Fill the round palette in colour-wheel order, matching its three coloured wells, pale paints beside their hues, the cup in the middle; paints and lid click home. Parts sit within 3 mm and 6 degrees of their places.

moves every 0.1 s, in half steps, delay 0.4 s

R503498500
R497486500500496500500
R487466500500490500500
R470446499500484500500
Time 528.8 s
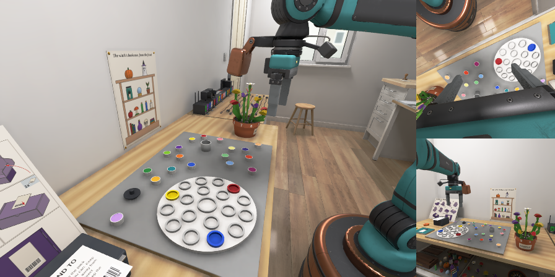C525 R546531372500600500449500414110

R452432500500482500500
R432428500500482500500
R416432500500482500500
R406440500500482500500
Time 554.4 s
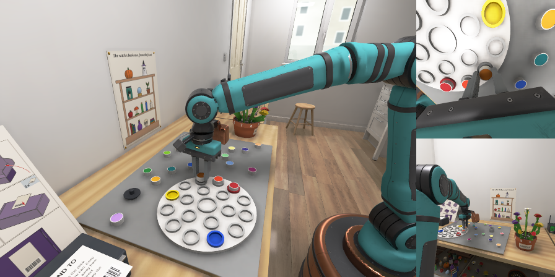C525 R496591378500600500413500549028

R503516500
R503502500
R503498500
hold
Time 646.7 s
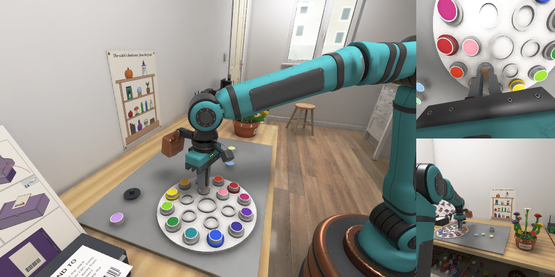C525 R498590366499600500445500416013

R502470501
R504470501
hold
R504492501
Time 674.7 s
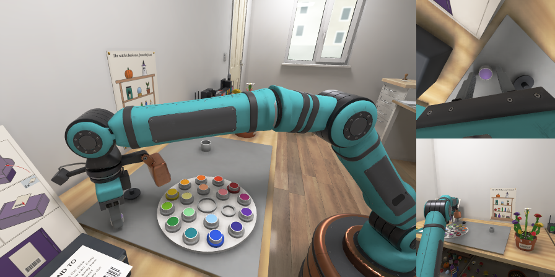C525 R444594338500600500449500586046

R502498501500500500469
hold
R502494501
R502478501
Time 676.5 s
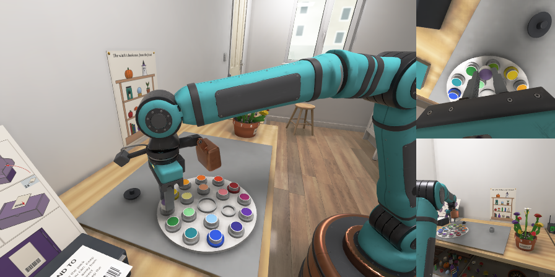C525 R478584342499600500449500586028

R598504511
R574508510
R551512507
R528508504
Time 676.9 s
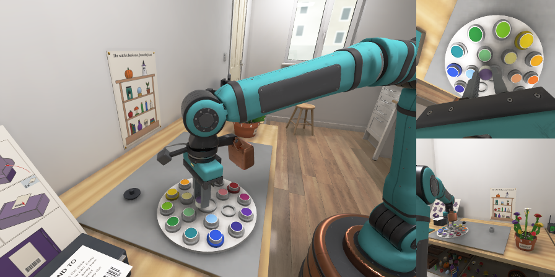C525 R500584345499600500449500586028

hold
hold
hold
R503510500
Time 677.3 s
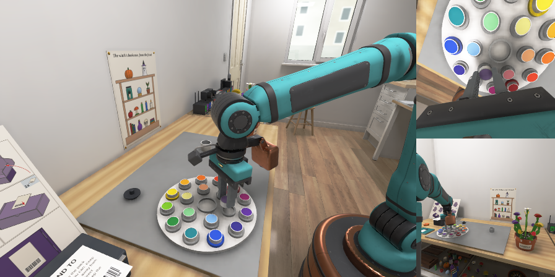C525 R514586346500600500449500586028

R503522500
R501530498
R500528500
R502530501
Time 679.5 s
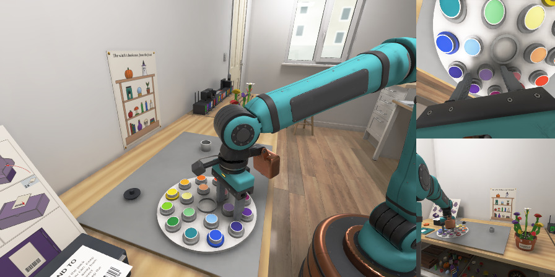C525 R515592346500600500449500586064

R483482616
R482492620
R482496620
R480496619
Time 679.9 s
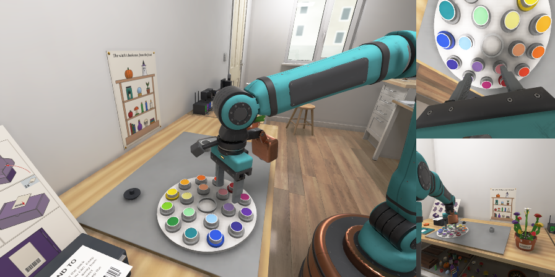C525 R514582353500600500449500586064

R482496620
R482498620
R482498620
R480498619
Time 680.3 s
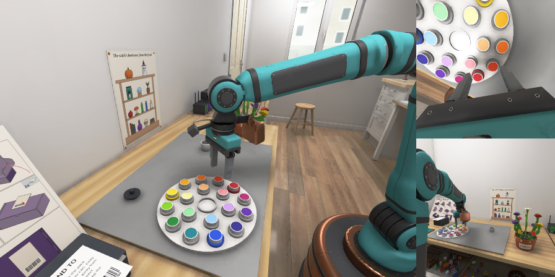C525 R510580374500600499449501586064

R482496620
R482498620
R482498620
R481498618
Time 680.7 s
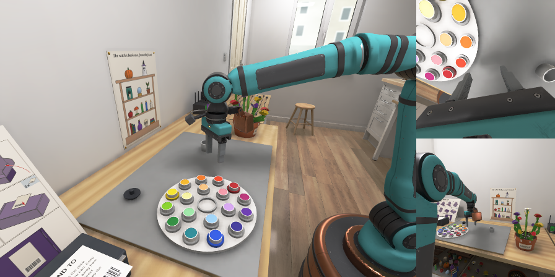C525 R506580396500600499449501586064

R483500609
R485502597
R490506574
R492508552
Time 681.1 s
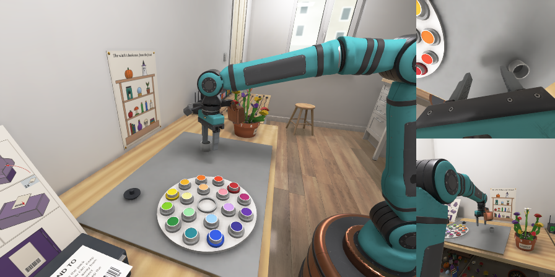C525 R503580418500600499449501586064

R497506526
hold
hold
hold
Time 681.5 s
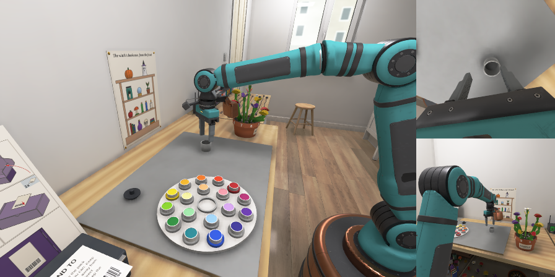C525 R499581436500600499449500586064

hold
R502498501
hold
hold
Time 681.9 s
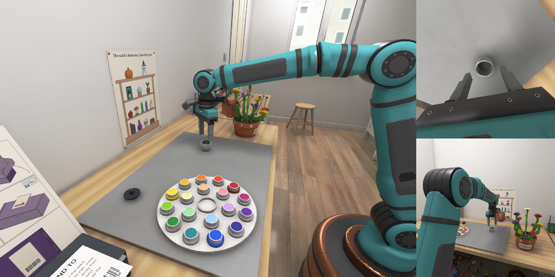C525 R499582439500600500449500586064

hold
R504526495
R506552492
R507558495
R504538498
R504516501
hold
R503498500
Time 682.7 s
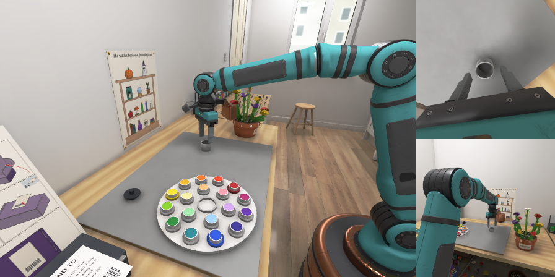C525 R499586438500600500449500586064

hold
hold
hold
R502496501500500500477
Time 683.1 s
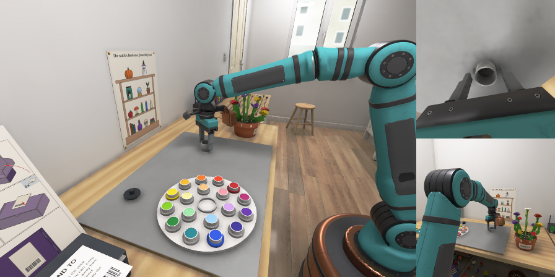C525 R499592438500600500449500586064

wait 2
R503498500
R503494500
R503478500500500500495
R502460494
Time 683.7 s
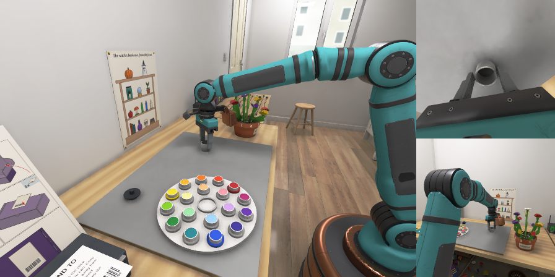C525 R499592438500600500449500586044

R502446471
R503446441
R503460408
R505476387
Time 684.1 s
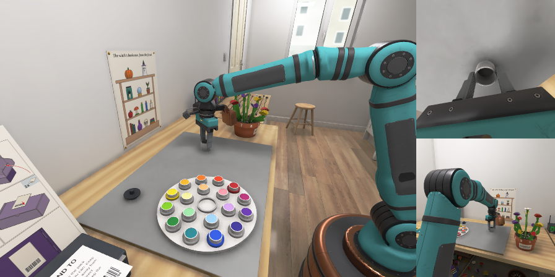C525 R499590438500600500449500586044

R505488377
R504494376
R504498376
R505498377
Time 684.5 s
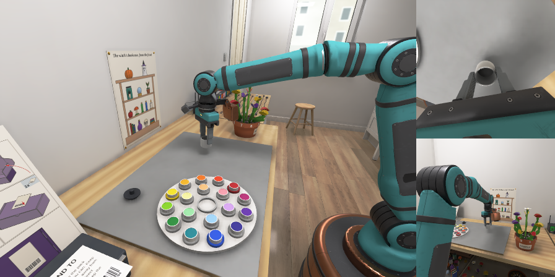C525 R499582427500600500449500586044

R506498375
R505496377
R504496376
R504496376
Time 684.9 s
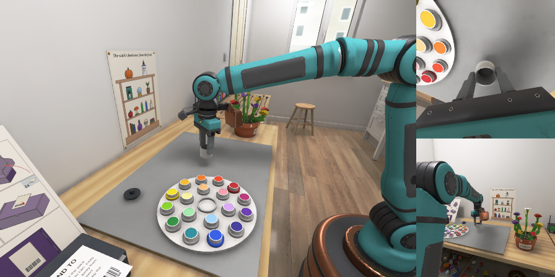C525 R500581404500600500449500586044

R505498374
R505500377
R505502387
R505504400
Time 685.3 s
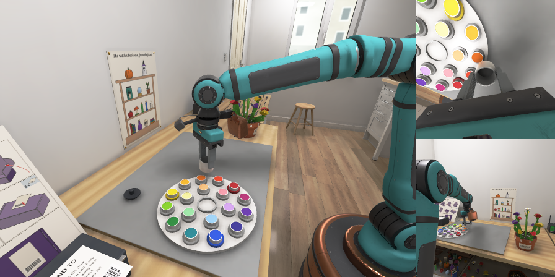C525 R500581382500600500449500586044

R504510424
R502512448
R503510474
hold
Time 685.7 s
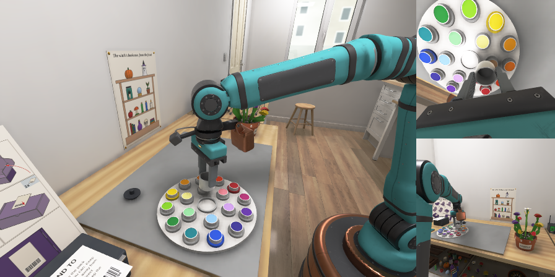C525 R501582360500600500449500586044

hold
hold
hold
hold
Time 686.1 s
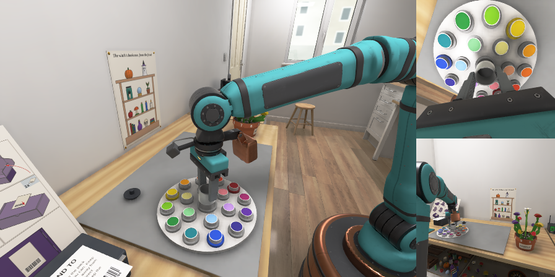C525 R501584351500600500449500586044

R502506501
R502516501
R502522501
R502520501
R502516501
R502512501
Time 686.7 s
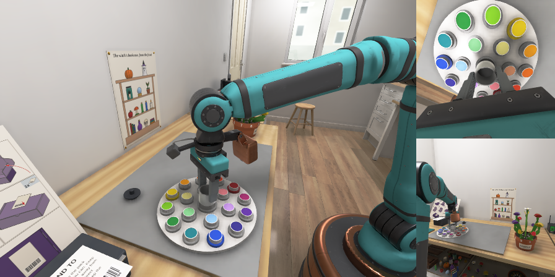C525 R501585351500600500449500586044

hold
R503500500
hold
hold
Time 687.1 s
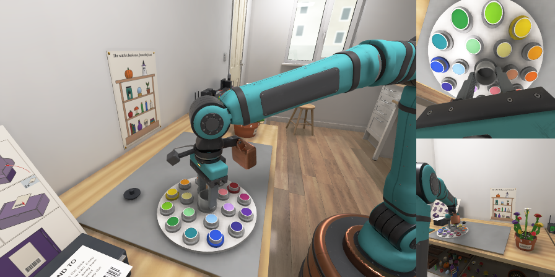C525 R501589351500600500449500586044

R503498500500498500512
hold
R502496501
R502490501
R502476501
R497462500
R467460507
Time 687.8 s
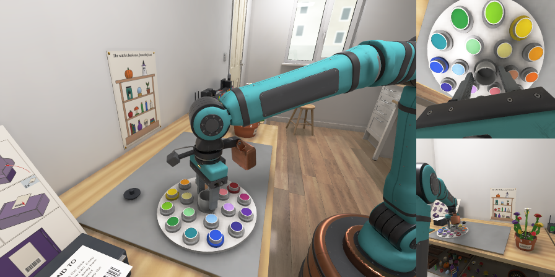C525 R501590351500600500449500586056

R431468517
R396484522
R381492526
R377496528
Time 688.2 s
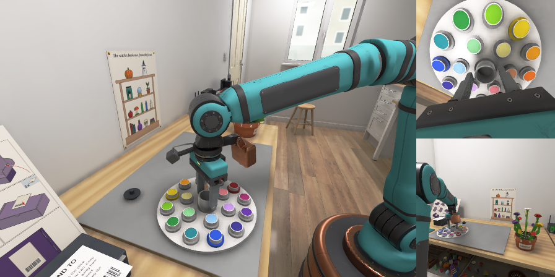C525 R500587351500600500449500586056

R375496529
R375498526
R375498526
R383502525
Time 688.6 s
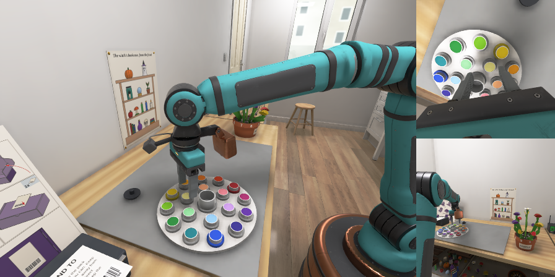C525 R485583354501600500448500586056

R397506524
R425512518
R450514512
R477508507
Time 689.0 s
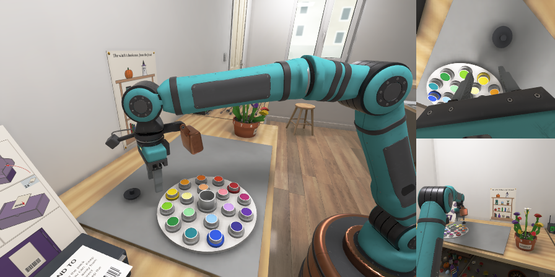C525 R462583359501600500448501586056

hold
R500498500
hold
hold
